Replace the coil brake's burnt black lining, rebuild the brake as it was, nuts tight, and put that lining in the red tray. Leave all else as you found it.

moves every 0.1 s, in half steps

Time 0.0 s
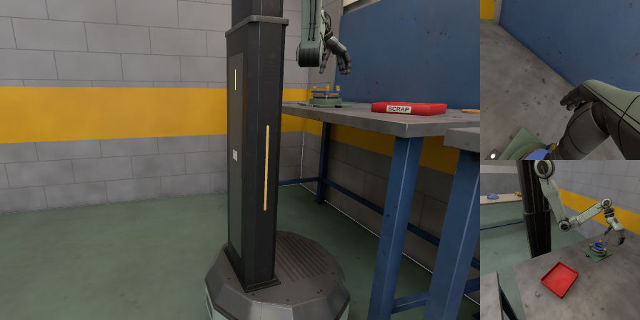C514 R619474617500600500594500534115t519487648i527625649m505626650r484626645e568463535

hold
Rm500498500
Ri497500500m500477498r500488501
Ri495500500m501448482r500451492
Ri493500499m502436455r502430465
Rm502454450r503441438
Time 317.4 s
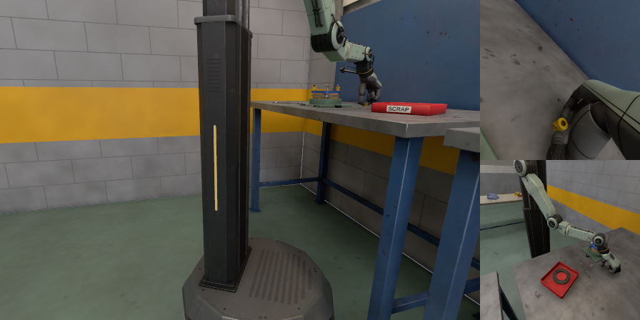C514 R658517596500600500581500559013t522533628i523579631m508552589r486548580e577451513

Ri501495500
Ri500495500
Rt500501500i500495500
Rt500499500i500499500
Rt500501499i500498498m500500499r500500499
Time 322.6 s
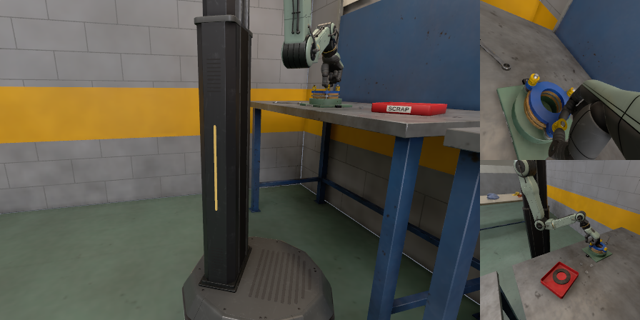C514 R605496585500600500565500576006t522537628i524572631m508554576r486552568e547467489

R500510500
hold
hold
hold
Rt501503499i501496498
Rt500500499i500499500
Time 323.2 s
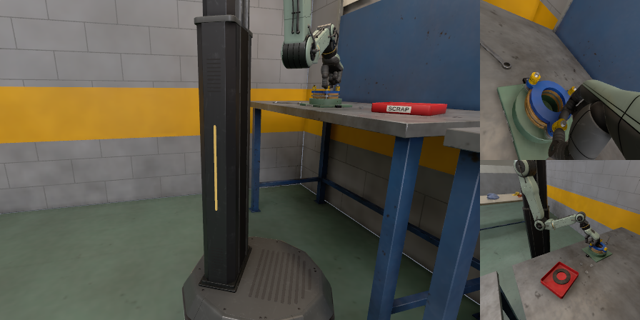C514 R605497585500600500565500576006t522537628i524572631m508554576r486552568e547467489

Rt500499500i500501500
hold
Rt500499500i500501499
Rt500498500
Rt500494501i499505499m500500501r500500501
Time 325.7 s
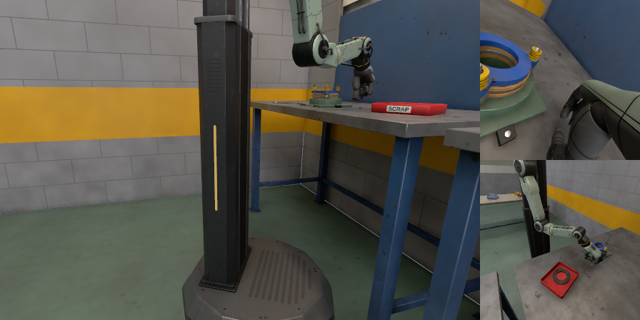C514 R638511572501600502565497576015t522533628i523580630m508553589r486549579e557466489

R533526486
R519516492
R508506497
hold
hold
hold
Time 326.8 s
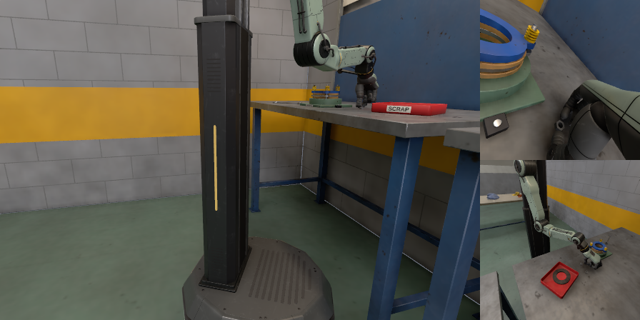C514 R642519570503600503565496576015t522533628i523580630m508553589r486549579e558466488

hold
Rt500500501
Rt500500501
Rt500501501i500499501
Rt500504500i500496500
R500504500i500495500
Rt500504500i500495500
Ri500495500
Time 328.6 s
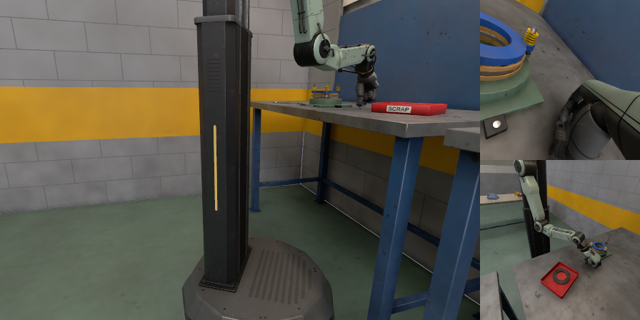C514 R642516570503600503564496576003t523539628i525570630m508553582r487549574e558466488

R499470506498486500500i501493497m500500496r500501497
R495462511498480500500
R489454525500474502500t500507497i501493496m500500497r500501497
R482452540500470502500
R478452551498466500500m500501498r500501497
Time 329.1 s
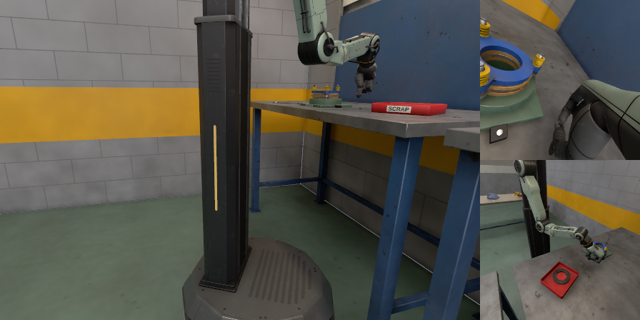C514 R639505576502600503547496588003t522539628i524570631m508553577r486550569e563464492

R472454557498464500500
R471454562498464502500
R473454561498464502500
R473452561500462502500
R473454559500462502500
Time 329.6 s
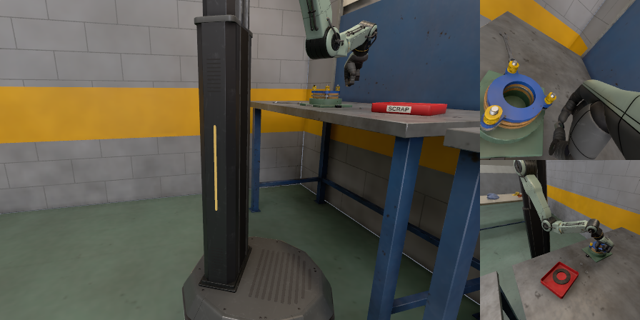C514 R631492593501600502513498599004t522539628i524570631m508554576r486551568e571457504

R471456560500464502500
R472460556498466500500
R479478543498468500500
R487500530500472502500
R494516515500478502500
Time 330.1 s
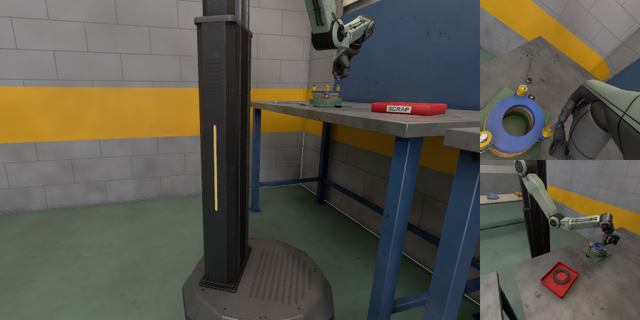C514 R625485606500600500481500598004t522539628i524570631m508554576r486551568e579448516

R497522506500484500500
R498522502502490500500
R500518500
R500512498500500500500
hold
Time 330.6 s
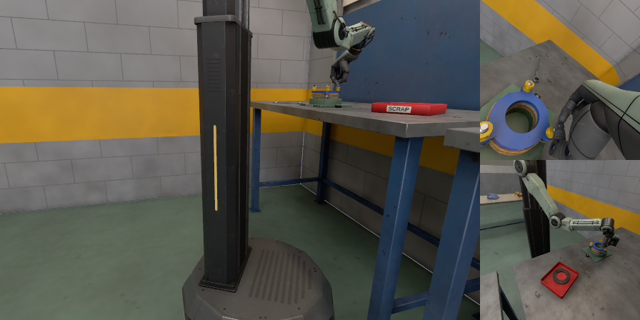C514 R624491607500600500473500596004t522539628i524570631m508554576r486551568e580447517

hold
hold
R502500502
R502502502
R502504502
R502506500
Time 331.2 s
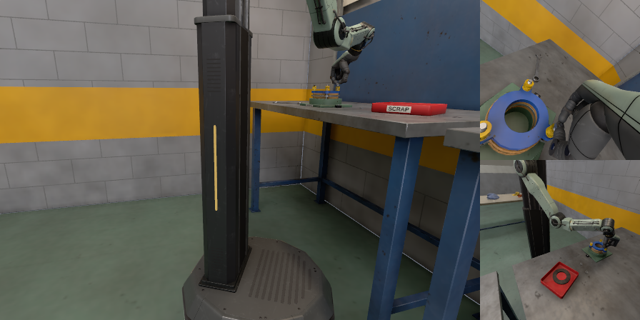C514 R625491607500600500473500596004t522539628i524570631m508554576r486551568e580447517

R500506500
R500506500
hold
R498504500
hold
hold
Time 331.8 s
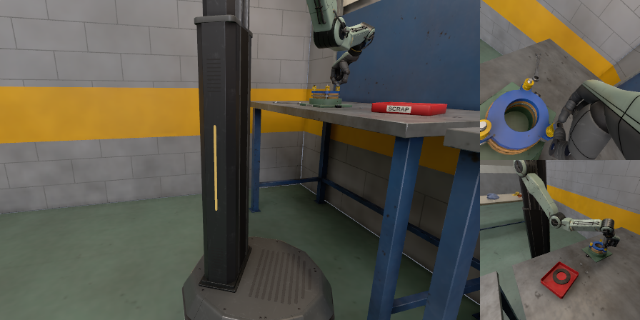C514 R625492607500600501473499596004t522539628i524570630m508554576r486551568e580447517

R498504498500510500500t502507498m500500499r500501500
R498504498500520500500
R498504496500528500500
R498504496500536500500
R498504496498550500500
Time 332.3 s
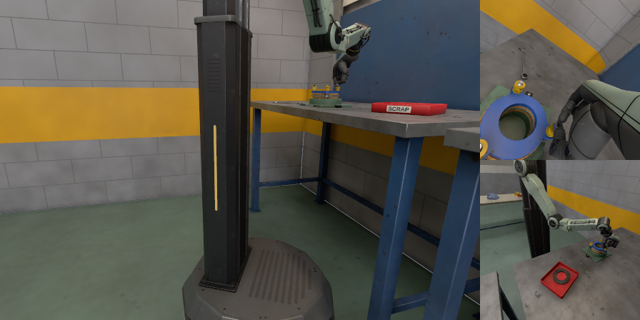C514 R625492607500600501498499600003t522539628i524570630m508554576r486552568e575451514

R496504496498562500500
R496504496500568500500
R496504496500566500500
R496504496500566500500
R496504496500566498500
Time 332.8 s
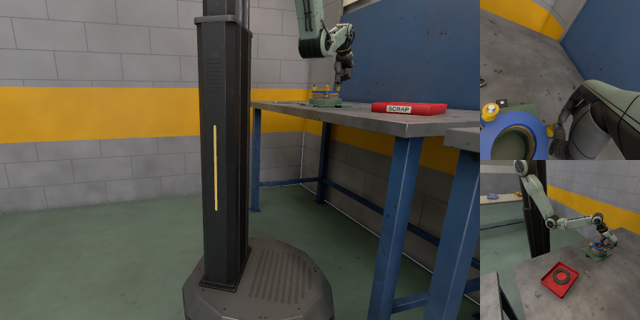C514 R625492606500600500558500581003t522540628i524570630m508554576r486552568e565457510

R494504499500566498500
R494504499500566500500
R496504498498566500500
R494504501498568500500
R494504501498570498500
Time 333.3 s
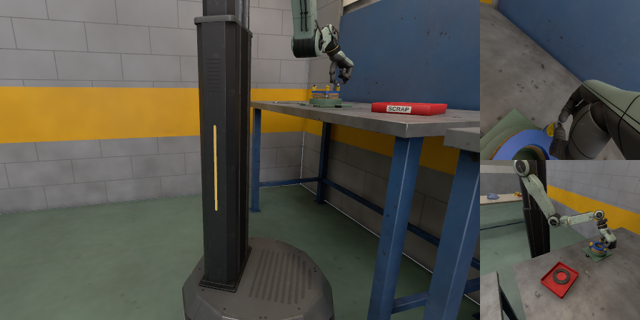C514 R625492605500600501595500530003t522540628i524570630m508554576r486552568e560456516

R494504501498572498500
R494504501500574500500
R496504502500576500500
R496504502498574500500
R496504502498550500500
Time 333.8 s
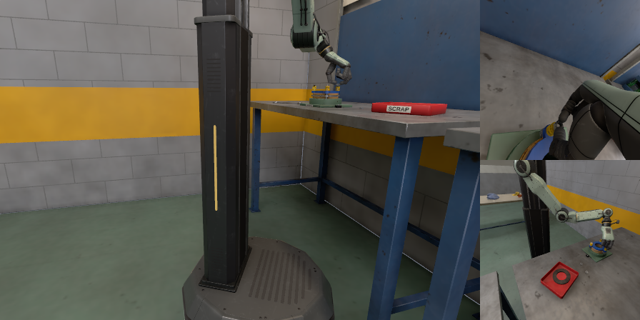C514 R624492605500600501595500468003t522540628i524570630m508554575r486552568e561445532

hold
hold
R498504502498500500500t501505499
Rt501502500i501497499
Rt499500500i500501500
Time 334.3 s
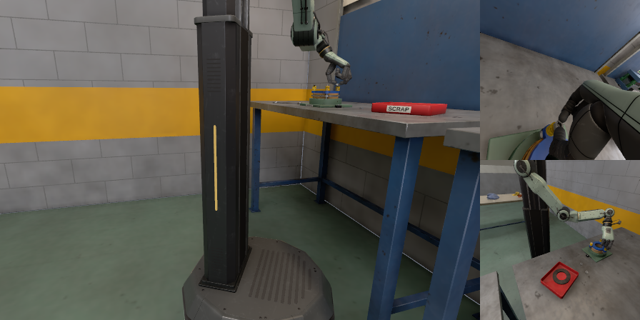C514 R624492605501600500592499460003t522540628i524571631m508554575r486552568e561443534

Rt500499500
hold
Rt501498500i500501500
R500500500t500497500i499502500
Rt500493501i499508500m500499503r500499502
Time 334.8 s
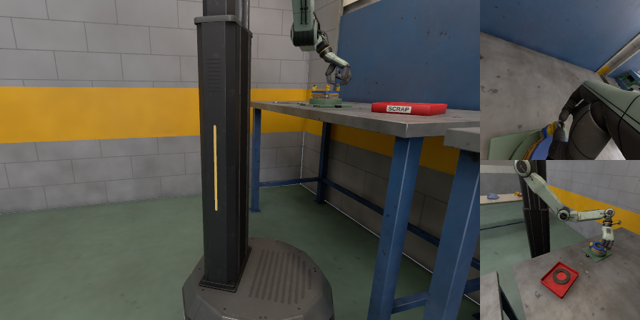C514 R624492605500600500592500460008t522537628i524574631m508554576r486552568e561443534

Ri499508500m500499507r500498506
Rt500497501i499505500m500500507r500499506
Ri500501500m500500507r500499507
R500490500t500501500m499500507r500499506
R500478500r500498505
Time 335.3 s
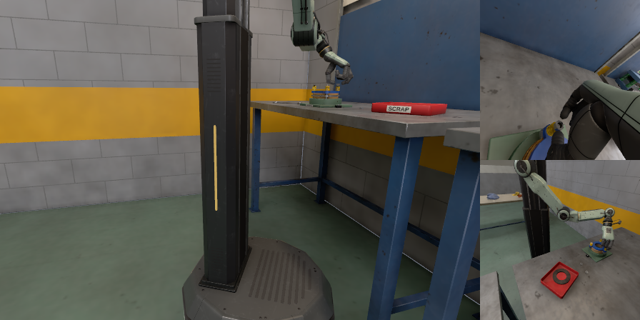C514 R624491605500600500592500460014t522533629i523580631m508552587r487549578e562443534

R500470498500496500500m500500504
R502470496500490500500
R507476489500482500500
R512482481500476500500
R520500465500472498500
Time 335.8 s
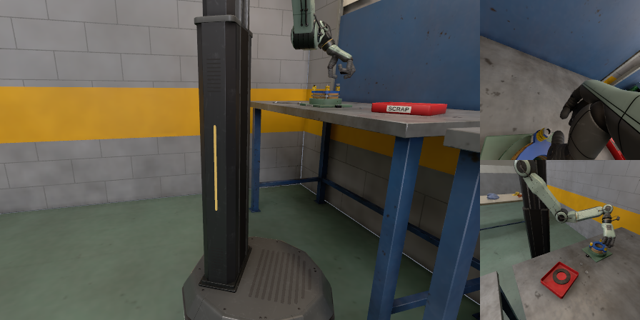C514 R626484602501600500597499475014t522533629i523580631m508553590r487548579e561446530

R529518450500468498500
R533534440500466500500
R537538435500466500500
R539540435500466498500
R539540437502466498500
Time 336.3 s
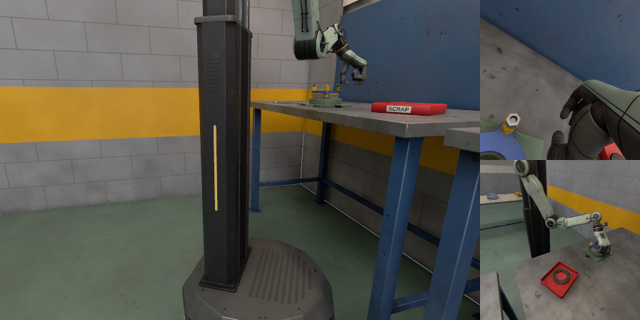C514 R636494585501600500600499508014t522533629i523580631m508553590r487548579e560458511

R537540437502466498500
R537540435500466498500
R537540435500466498500
R537540437502464498500
R535540438502466498500
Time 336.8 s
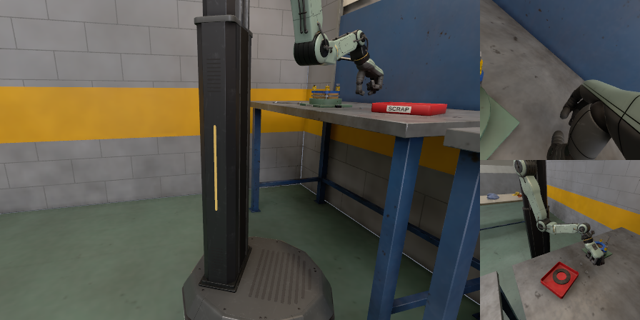C514 R646505568503600501591497541014t522533629i523580631m508553590r487548579e558464493

R535538438502468498500
R532534444500470500500
R529528452500474500500
R522522465500480498500
R515518474500486498500
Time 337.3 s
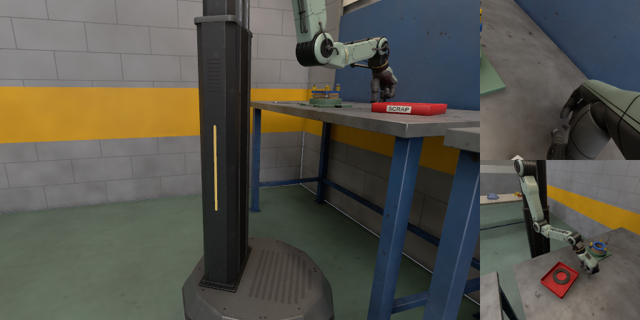C514 R654513555503600502578496562014t522533629i523580631m508553590r487548579e559466486

R506510485500492500500
R501502494
hold
R500500500
hold
R498510500500502500500
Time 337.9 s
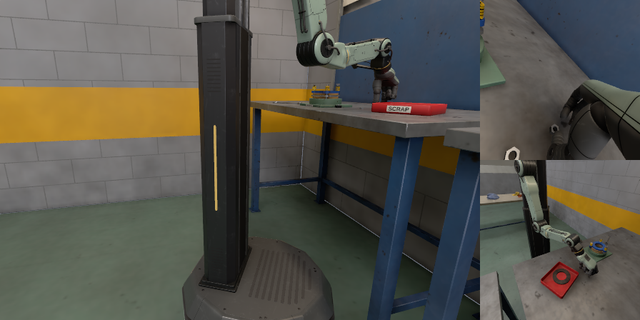C514 R655514554503600502577496564014t522533629i523580631m508553590r487548579e560466485

R496520498
R496522498500502500500
R500520500
R502512500
R500504500
hold
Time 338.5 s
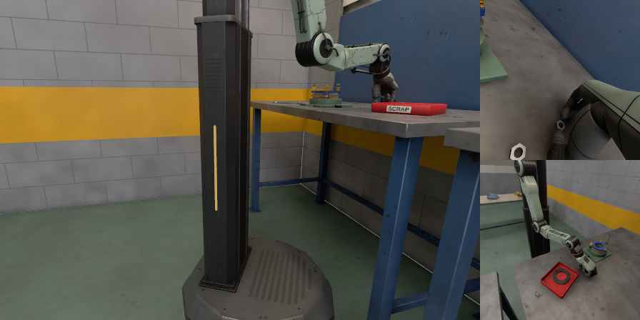C514 R654519554503600502578496563014t522533628i523580631m508553590r487548579e559466485

hold
Rt500502500i500497500
Rt500504500i500495500
hold
Rt500503500i500495500
Ri500495500
Rt500502500
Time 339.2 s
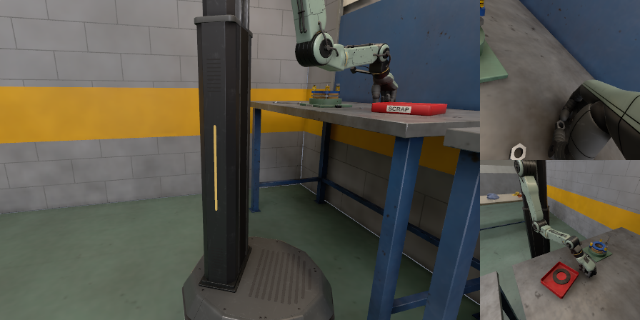C514 R654519554503600502578496563006t522538628i524573630m508553590r487548579e559466485

Rt500502500i500495500
Rt500499500i500499500
Rt501501499i501498499m500500498r500500499
Rt501505498i501496498m500499496r500500496
R500500500i501495497
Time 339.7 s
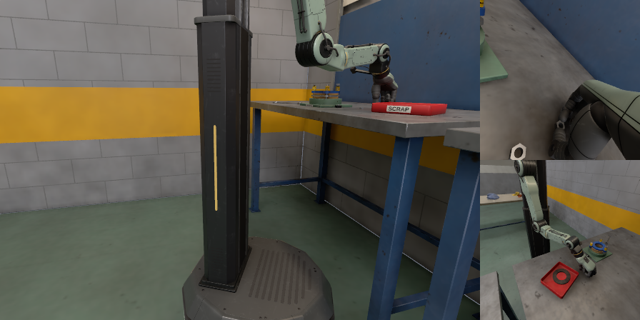C514 R654519554503600502578496563004t522538628i525570630m508552588r487548578e559466485

R500492500t501507498i501493498m500500496r500500496
R500484500500498500500m500500496r500500497
R500480500500496500500m500500496r500500497
R498476502500492500500t501508497i501493496m500500496r500501497
R496470504500486500500m500500496r500501497
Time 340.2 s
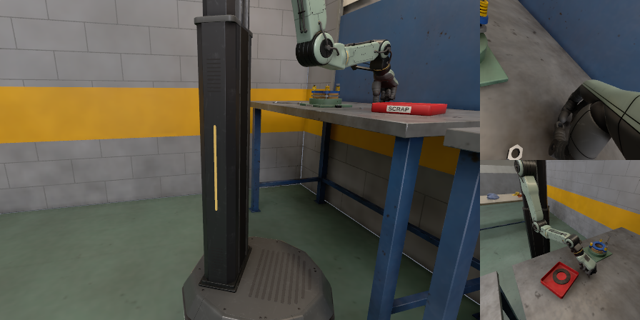C514 R654515554503600502575496565003t522539628i525570631m508552581r487549572e559466485

R489466511500482500500
R478462523500476502500m500501497r500501497
R466464536498470502500
R455466547498466500500
R450470554500466502500m500501498r500502499
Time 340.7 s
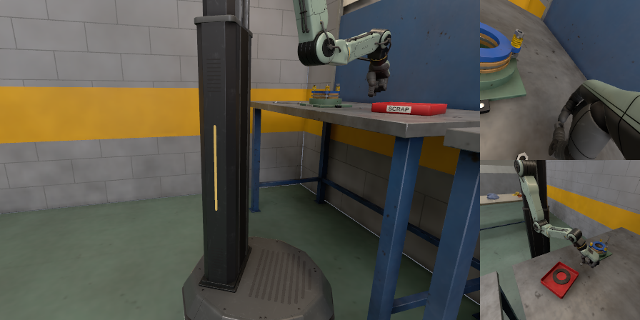C514 R646505562502600502557497582004t522539628i524570631m508553577r486550568e561465487

R448470556500466502500
R448472556500464502500
R448472554500464502500
R446470556500464502500
R446470556500466502500
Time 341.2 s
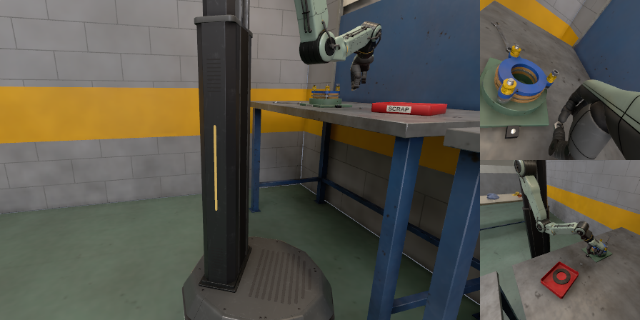C514 R631497577501600502526498597004t523539628i524569630m508554575r486552568e564463493

R448470556500466502500
R448470556500464502500
R448472556500464502500
R446472556498466500500
R446470556498466500500
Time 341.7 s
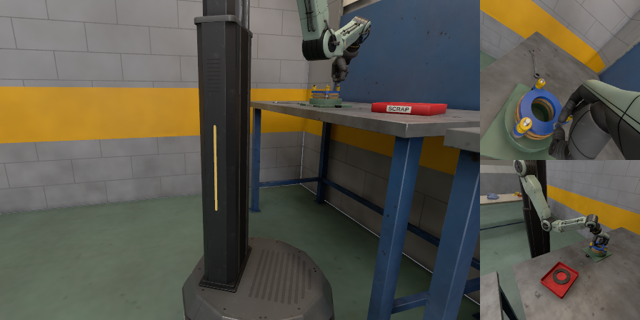C514 R616489593501600501492499600004t523539629i524569630m508554575r486552568e567459503

R446470556500466502500
R448470554500466502500
R448472554500464502500
R452478552500464500500
R459492545500466500500
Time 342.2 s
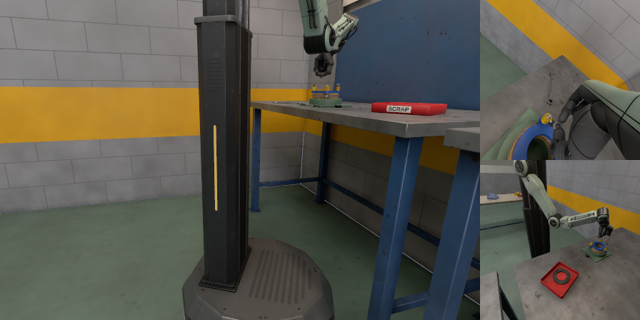C514 R602481608500600500459500591004t523539629i524569630m508554575r486552568e570452517

R468506534500468502500
R476520523500472502500
R487528514500476500500
R494530505502482500500
R498526502502488500500
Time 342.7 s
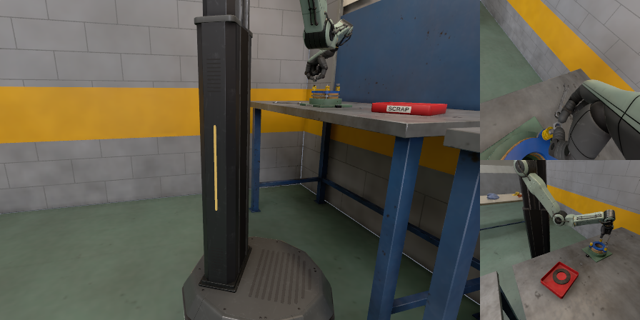C514 R596487614500600500437500578004t523539629i524569630m508554575r486552568e572447524

R500524500500494500500
R500516500500498500500
hold
R500502498
Rt500505498i501495498
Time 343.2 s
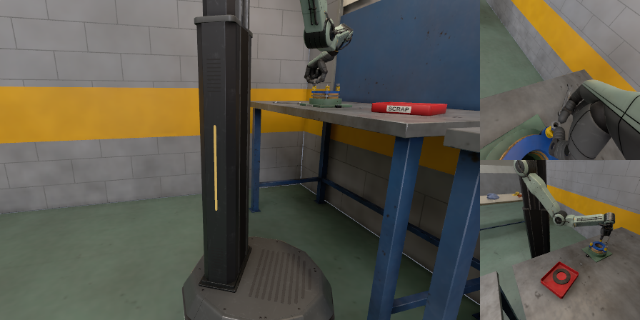C514 R596490614500600500435500576003t523540628i524569630m508554575r486552568e572446524

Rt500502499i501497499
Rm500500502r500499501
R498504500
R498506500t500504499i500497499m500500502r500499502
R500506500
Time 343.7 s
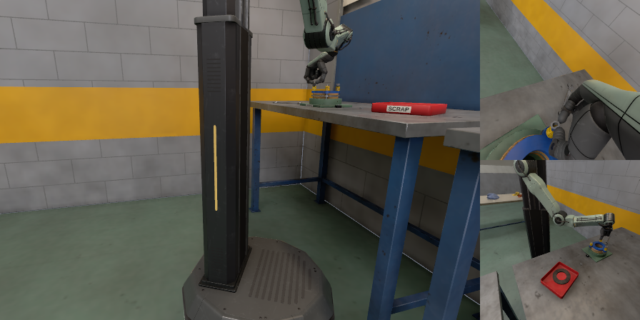C514 R596491614500600500435500576003t522539628i525569630m508554577r487551569e572447524

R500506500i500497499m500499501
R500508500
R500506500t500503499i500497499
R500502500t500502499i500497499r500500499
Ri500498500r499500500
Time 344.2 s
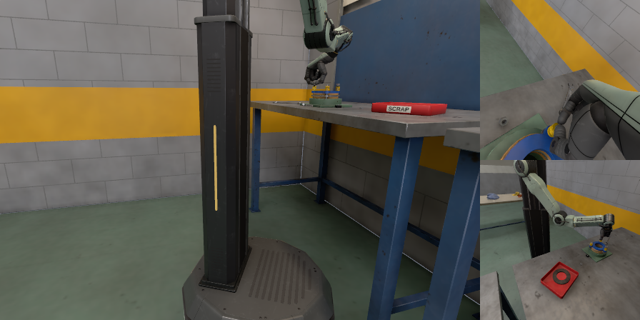C514 R596492614500600500435500576000t523543627i525565629m508553578r487551570e572447524

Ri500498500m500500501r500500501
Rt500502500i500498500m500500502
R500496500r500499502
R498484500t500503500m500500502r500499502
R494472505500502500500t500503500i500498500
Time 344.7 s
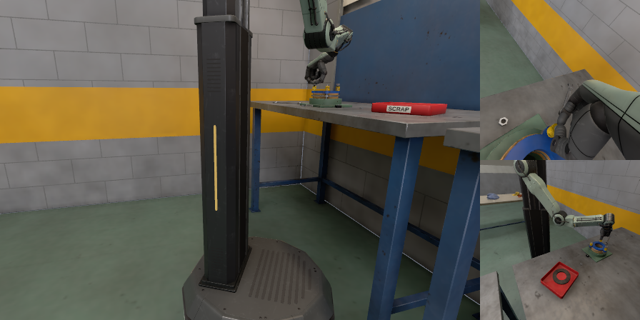C514 R596491614500600500435500576000t522545627i525563629m508553580r486550572e572447524

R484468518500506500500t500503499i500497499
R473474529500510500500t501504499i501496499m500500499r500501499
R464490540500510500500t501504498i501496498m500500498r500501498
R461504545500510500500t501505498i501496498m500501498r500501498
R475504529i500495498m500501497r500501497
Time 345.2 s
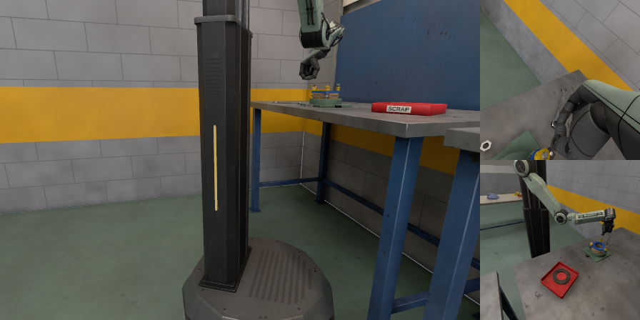C514 R588486623500600500441500581000t523547627i526561629m508553579r486551570e569445528

Rt500501500i500500501m500500497r500501497
Rt499500500m500500499r500500499
R500498498500500500500t500501500m500500502r500499502
R498494498502502498500t500499500i500502500m500500504r500498504
R498490498505502493500t500493502i498510500m500499507r500499506
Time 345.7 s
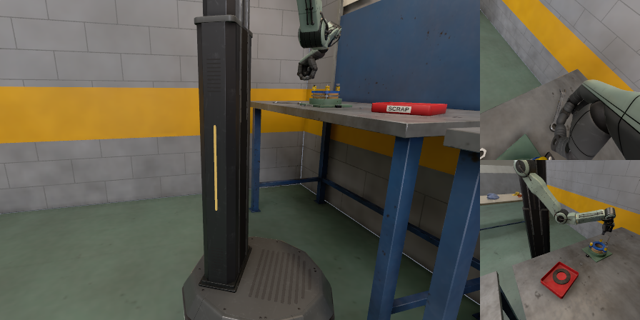C514 R587486624501600500442500582000t522546628i526563631m508553579r486550570e568446528

R497494490509504489500t500487502i498516500m500500507r500499507
R494500483510506485500t500488502i498515500m499500507r500499507
R491518471514508480500m499500506r500499505
R488536461515510476500t500498499
R485546455515510474500
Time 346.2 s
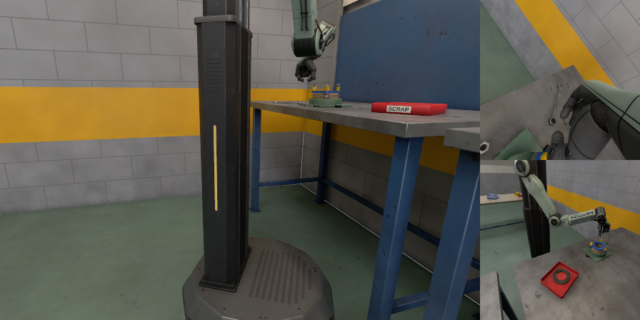C514 R586489618517598511448499585014t522533630i523580630m507553589r486549579e559457515

R485548455517510474500
R485552453517510472500
R487552453517510472500
R487550455515510472500
R485548457513510472500
